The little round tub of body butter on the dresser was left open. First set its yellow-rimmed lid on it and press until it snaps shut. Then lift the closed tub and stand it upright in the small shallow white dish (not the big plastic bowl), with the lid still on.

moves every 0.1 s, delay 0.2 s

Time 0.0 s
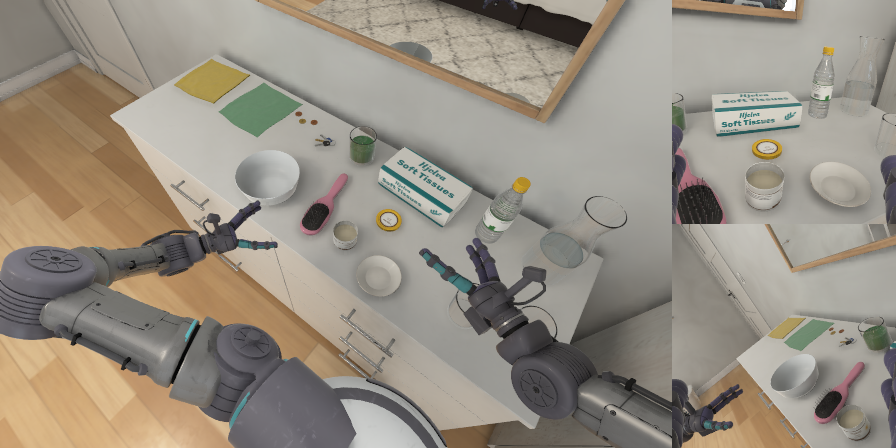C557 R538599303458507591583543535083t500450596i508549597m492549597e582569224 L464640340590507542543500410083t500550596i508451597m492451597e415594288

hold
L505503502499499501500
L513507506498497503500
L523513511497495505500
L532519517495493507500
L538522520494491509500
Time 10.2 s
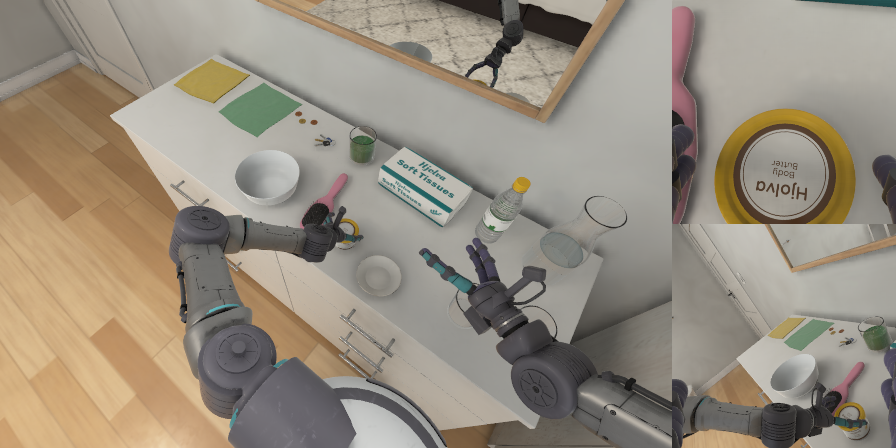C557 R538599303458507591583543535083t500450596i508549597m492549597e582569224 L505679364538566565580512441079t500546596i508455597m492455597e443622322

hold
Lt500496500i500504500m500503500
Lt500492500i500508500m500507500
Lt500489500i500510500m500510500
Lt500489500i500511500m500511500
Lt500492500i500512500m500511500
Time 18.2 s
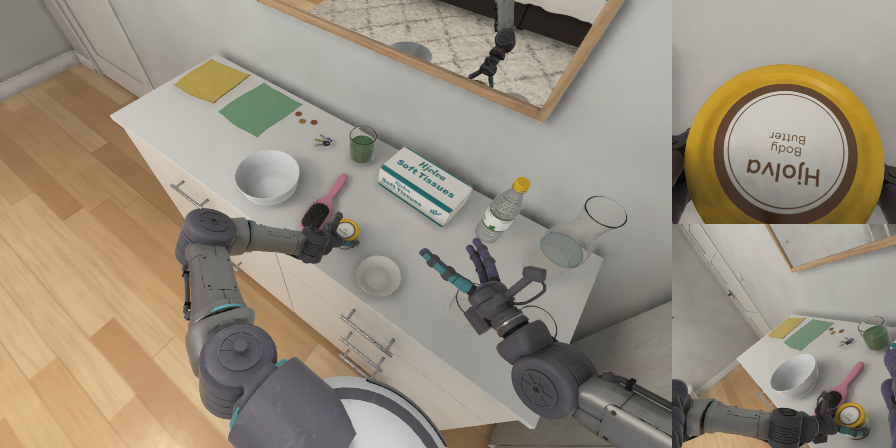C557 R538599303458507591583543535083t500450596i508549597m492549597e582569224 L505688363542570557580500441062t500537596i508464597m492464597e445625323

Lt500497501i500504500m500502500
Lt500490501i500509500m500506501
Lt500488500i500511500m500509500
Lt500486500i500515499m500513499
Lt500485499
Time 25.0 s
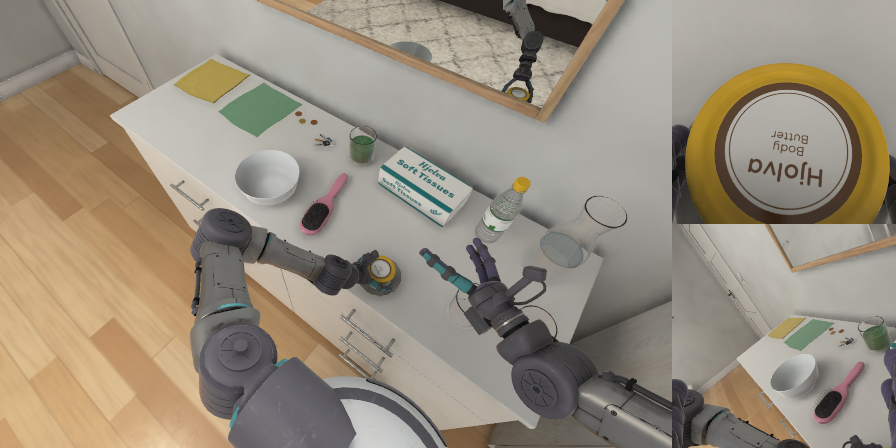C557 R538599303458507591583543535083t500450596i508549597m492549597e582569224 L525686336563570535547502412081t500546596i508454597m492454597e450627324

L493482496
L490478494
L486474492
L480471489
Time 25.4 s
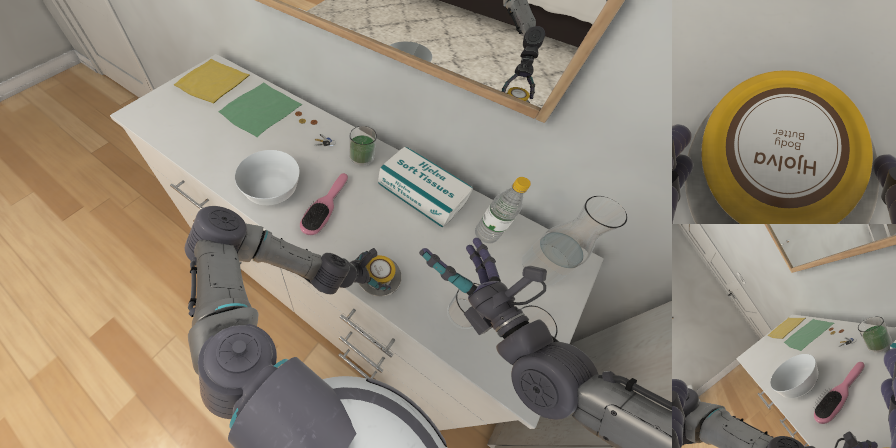C557 R538599303458507591583543535083t500450596i508549597m492549597e582569224 L523683335563570535547502412081t500546596i508454597m492454597e448625324

L477471487
L476472487
L479477489
L485483492
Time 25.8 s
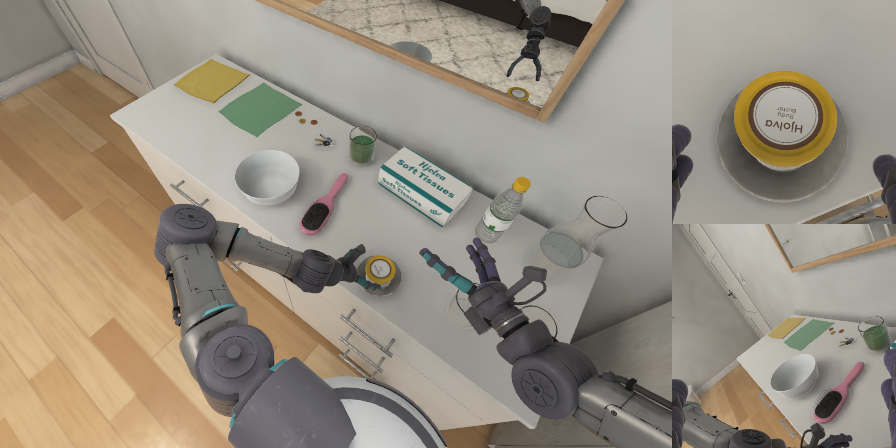C557 R538599303458507591583543535083t500450596i508549597m492549597e582569224 L515670331563570535548502412081t500546596i508454597m492454597e437618320

L492490495
L497496498
R500500500
hold
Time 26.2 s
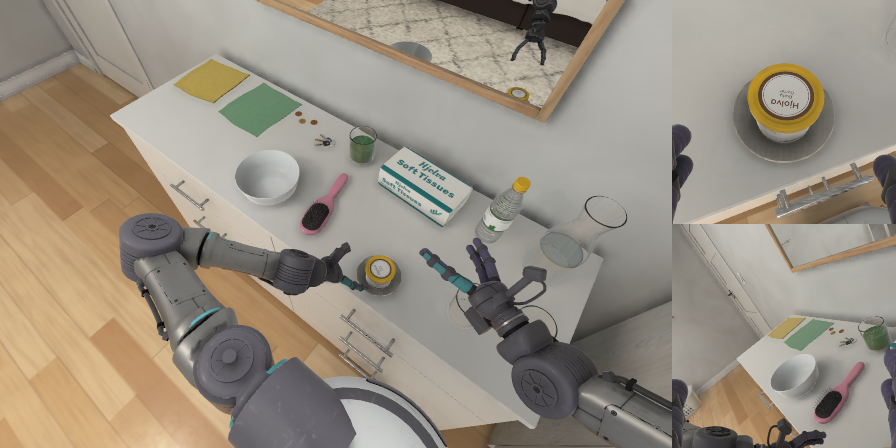C557 R539600303458507591583543535083t500450596i508549597m492549597e583569223 L509663327563570535547502412081t500546596i508454597m492454597e430616313

hold
hold
hold
hold
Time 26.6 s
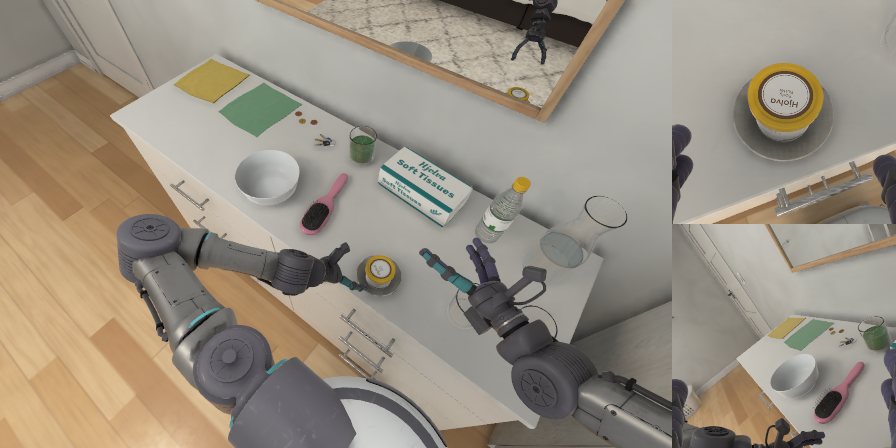C557 R538599303458507591583543535083t500450596i508549597m492549597e582569224 L508663327563570535547502412081t500546596i508454597m492454597e428615313

hold
hold
hold
hold
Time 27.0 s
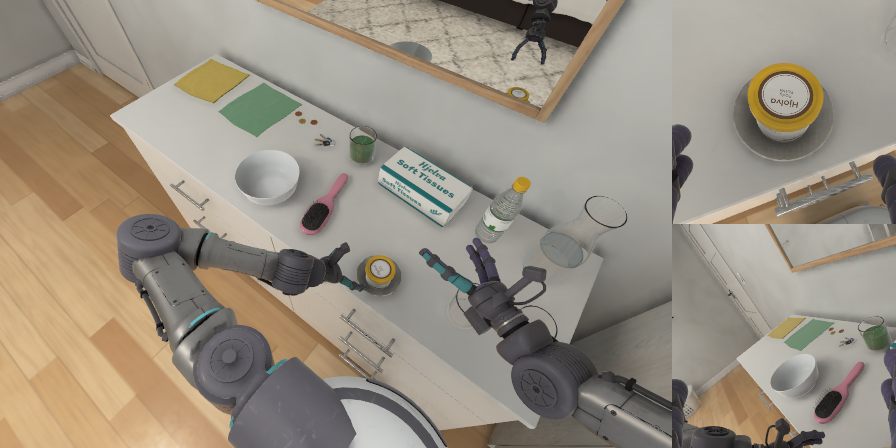C557 R538599303458507591583543535083t500450596i508549597m492549597e582569224 L508663327563570535547502412081t500546596i508454597m492454597e428615313

done
